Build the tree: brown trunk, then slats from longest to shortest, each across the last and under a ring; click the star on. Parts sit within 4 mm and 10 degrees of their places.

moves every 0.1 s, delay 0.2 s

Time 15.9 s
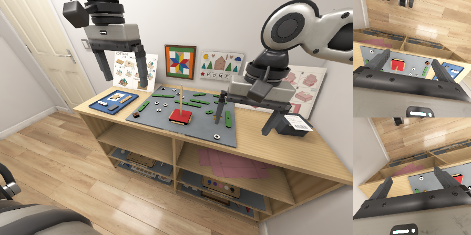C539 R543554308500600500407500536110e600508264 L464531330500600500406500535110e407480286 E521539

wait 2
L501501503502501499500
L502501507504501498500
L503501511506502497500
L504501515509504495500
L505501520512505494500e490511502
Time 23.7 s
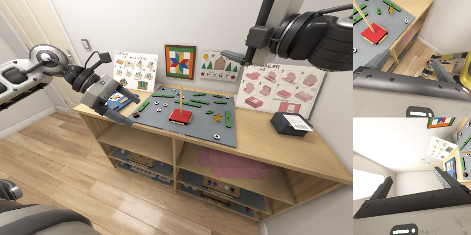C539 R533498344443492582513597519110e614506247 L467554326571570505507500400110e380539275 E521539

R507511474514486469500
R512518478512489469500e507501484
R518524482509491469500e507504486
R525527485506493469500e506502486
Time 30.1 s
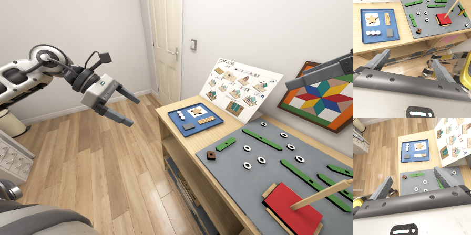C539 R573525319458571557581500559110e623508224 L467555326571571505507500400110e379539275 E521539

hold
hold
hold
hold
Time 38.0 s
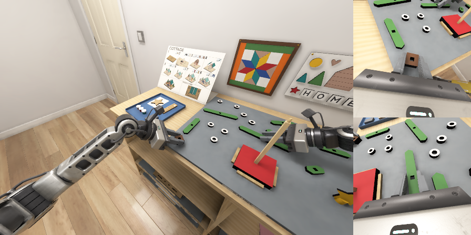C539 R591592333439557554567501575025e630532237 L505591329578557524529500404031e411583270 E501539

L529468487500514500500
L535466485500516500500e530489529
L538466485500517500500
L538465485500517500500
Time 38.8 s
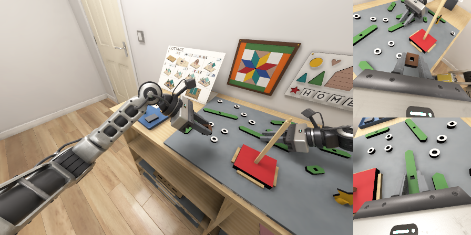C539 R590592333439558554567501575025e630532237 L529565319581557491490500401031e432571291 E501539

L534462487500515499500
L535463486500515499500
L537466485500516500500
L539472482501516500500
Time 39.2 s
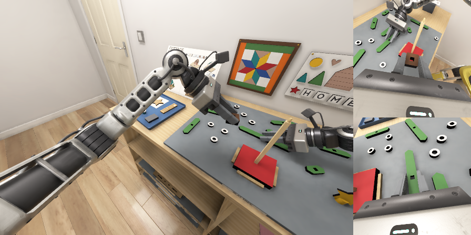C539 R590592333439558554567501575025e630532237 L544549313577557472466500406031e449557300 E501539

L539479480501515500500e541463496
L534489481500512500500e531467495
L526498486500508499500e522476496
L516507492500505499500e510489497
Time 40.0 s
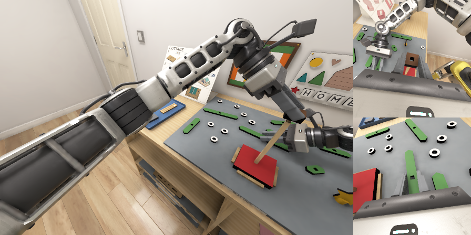C539 R590592333439557554567501575025e630532237 L568538301564558448437500423031e474534299 E501539

hold
L500501500
L501502500
L501505500
L500507500
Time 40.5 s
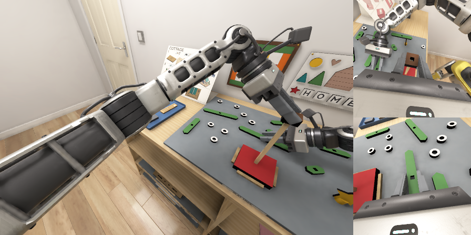C539 R591592333439557554567501575025e630532237 L568540301564557449437501422031e474536299 E501539

hold
L500502500
hold
hold
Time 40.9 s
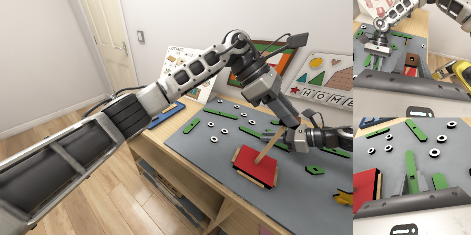C539 R591592333439557554567501575025e630532237 L568542301564557449437500422031e473537299 E501539

L500518500
L500537500
L500547501
L500550500
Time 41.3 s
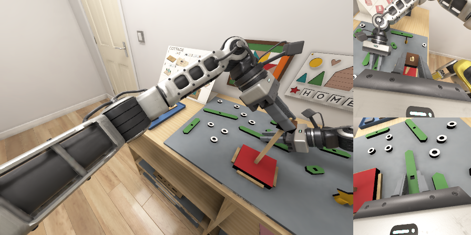C539 R591592333439557554567501575025e630532237 L568547301564557449437500422031e473539299 E501539

L500553500
L500552500
L500546500
L500539500
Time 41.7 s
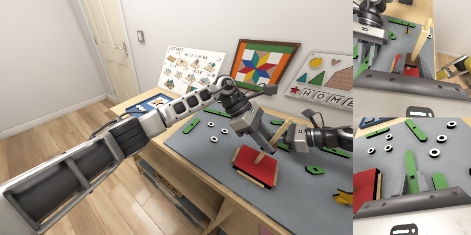C539 R591592333439557554567501575025e630532237 L568570301564557448437500422031e471551297 E501539

L500529500
L500520500
L500510500
hold
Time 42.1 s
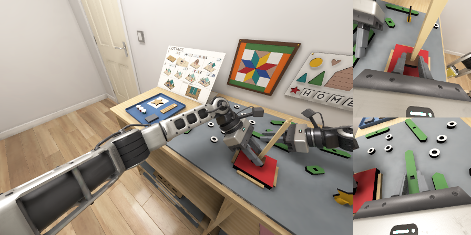C539 R591592333439557554567501575025e630532237 L568585301564557448437500422031e470559294 E501539

hold
L500500500500500500514
hold
hold
hold
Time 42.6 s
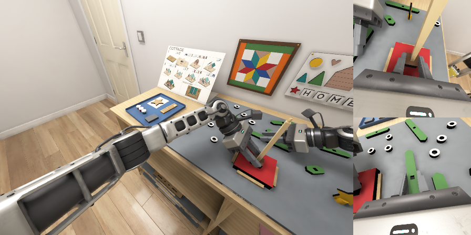C539 R591592333439557554567501575025e630532237 L568586301564557449437500422043e471560294 E501539

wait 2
R498493498 L498495503500498501500
R495479494 L493485508500495501500
R491466489500499500500 L486482517501490501500
R486457483 L479489527501486502500
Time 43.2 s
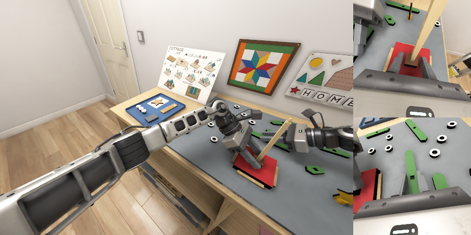C539 R590591333439557554567501575025e630532236 L568586301564558449438500422045e470560294 E501539

R483453479 L476498536501483503500
R482452477500499500500 L477503540502482504500
R482452478e498504479 L479505542502483504500e487498504
R483451480 L481504543501483504500e485497503
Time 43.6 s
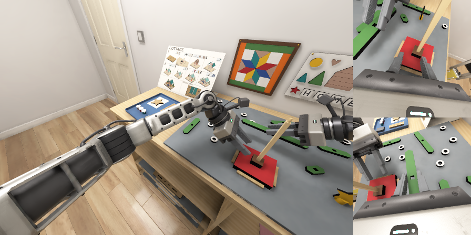C539 R585573326439558554566500575025e630530226 L560581312571560464454500411045e459559298 E501539

R483448481e500503490 L482504544501482503500
R484449481500499500500e499499495 L482503545501482504500
R482454479500498500500 L483502544501482504500
R479463475500498501500 L483505541501483504500
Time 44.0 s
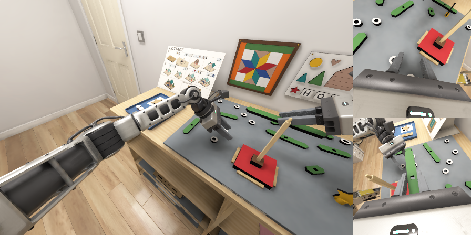C539 R577551317438558554566500575025e629531219 L551583331574565484480500402045e451557300 E501539

R478479474 L485506534500486503500
R482495478 L490506525500489503500
R489507486500498500500 L495504516500493502500
R495514494 L498501507
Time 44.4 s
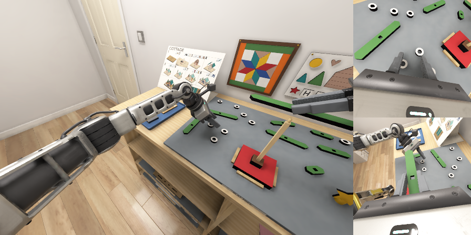C539 R569536307437558552564500577025e629532216 L544585349572569503504500400045e450554301 E501539

R499513499
hold
R500501500
hold
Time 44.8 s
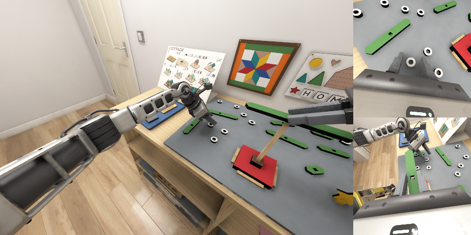C539 R566540303436557551563500578025e628533212 L543586353570571507510500401045e450553301 E501539

hold
R500501501 L500509499
R500502501 L500517499
R500505501 L500517499
R500507500 L501511500
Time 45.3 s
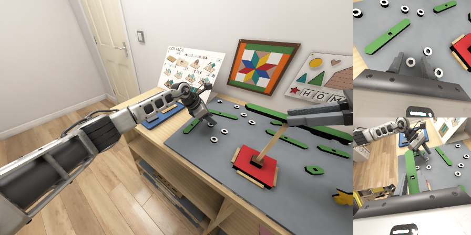C539 R566541303436558551563500578025e628533212 L543587353570571507510500401045e450554301 E501539

L500505500
hold
R500500500
L500500500
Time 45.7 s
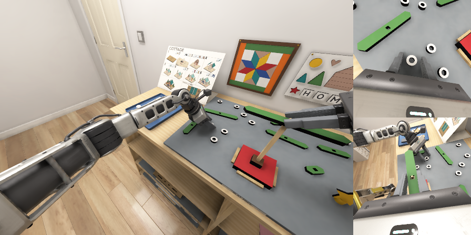C539 R566543303436558551563500578025e628533212 L543592353570571507510500400045e451556300 E501539

R500503500 L500500500500500500460
R500516500 L500500500500500500460
R500532500 L500500500500500500460
R500542500e497503491 L500500500500500500490
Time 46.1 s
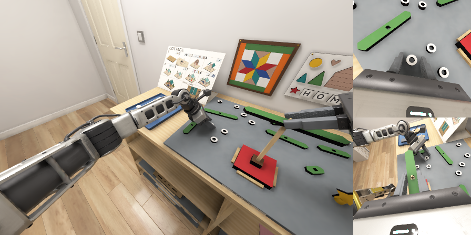C539 R566544303436557551563500578025e628533211 L543592353570571507510500401029e450556300 E501539

R500547500 L500500500500500500490
R500548500 L500500500500500500490
R500547500
R500541500
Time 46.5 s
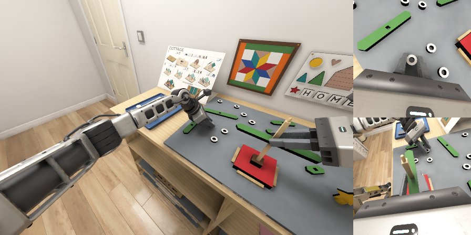C539 R566563303436557551563500578025e627533208 L542592353570571507510500401027e450556300 E501539

R500533500
R500524499
R501517499
R500509500
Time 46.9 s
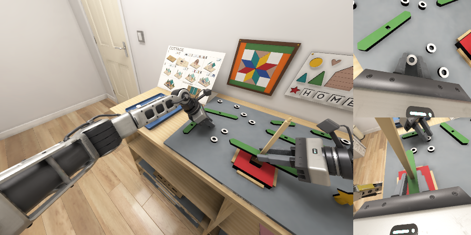C539 R566579303436557551563500578025e627532210 L542592353570571507510500401027e450556300 E501539

R500503500
hold
hold
R500500500500500500517e499505498 L504488494
Re500504497 L507475487
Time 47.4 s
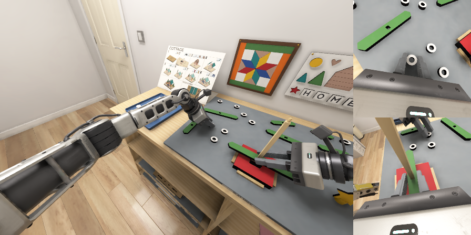C539 R566583303436557552563500578025e628532211 L543592353570571507510500401027e450556300 E501539

L511466477
R501499499500501500500 L515464470
R507494495502502502500 L518461467
R515488490504502504500 L518460466
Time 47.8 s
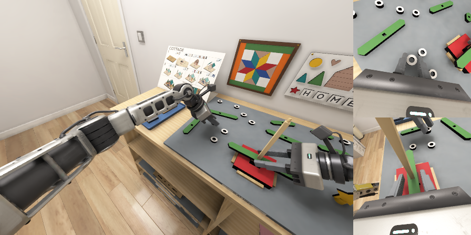C539 R566583303436557552563500578042e628533210 L545583347570571507510500401027e448553302 E501539

R523484493506502507500 L517459466
R526485502508503509500 L517458468
R521495521507501508500 L517457471
R512507539504499506500 L516457471
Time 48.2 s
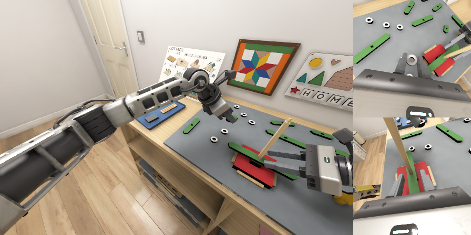C539 R572578300435551556565500576042e624536201 L553566332570571507510500401027e449545304 E501539

R503515548502498503500 L516458471
R498517548500497500500e516480565 L516459469
R494517548499497498500 L517466465
R491518549498496497500 L518476465e521485496
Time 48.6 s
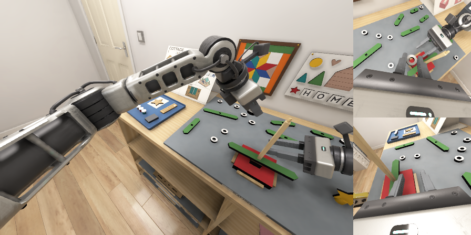C539 R577580314430540559565500576042e628539213 L560547319570571507510500401027e455534304 E501539

R488515549498496496500e494489565 L515490471e512495498
R485510548497496495500e488494560 L511503478e511500498
R480502546495495493500 L505511489
R478495544493494491500 L502515497
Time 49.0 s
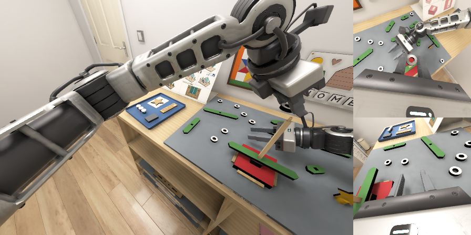C539 R574586336428544554560500580042e629529243 L567535305570571507510500401027e463526303 E501539

R478491544493494489500 L499510500
R478490543494494489500
R481494542494494490500 L500500500
R484501540495495491500
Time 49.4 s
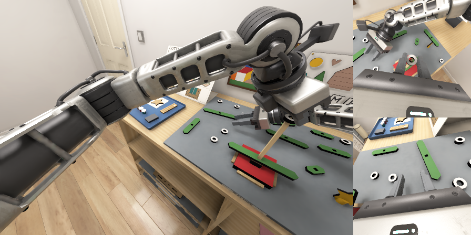C539 R565585355430557543553500585042e619524268 L569541302571571507510500401027e464529303 E501539

R486504532497497493500
R489505522498498495500
R495503512
R499501504
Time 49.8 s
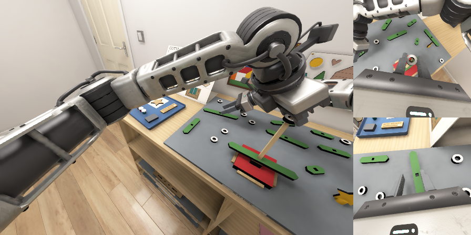C539 R558585372435569533546500589042e603522287 L569541302570571507510500401027e464529303 E501539

R501499500500500500500
R500499500
hold
R500502500
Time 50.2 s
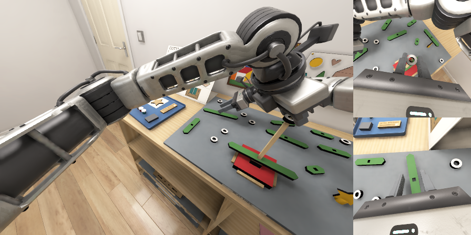C539 R556585375437571531545500589042e599523290 L569541302571571507510500401027e463529303 E501539

R501509500
R501516500 L499502501
R500515500 L499505501
R500510500 L500507501
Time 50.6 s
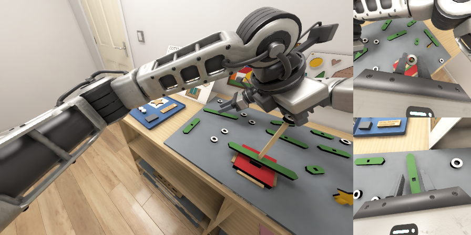C539 R557587375437571531545500589042e599524290 L569541302571571507510500401027e464529303 E501539

R500505500 L500505500
R500502500
hold
hold
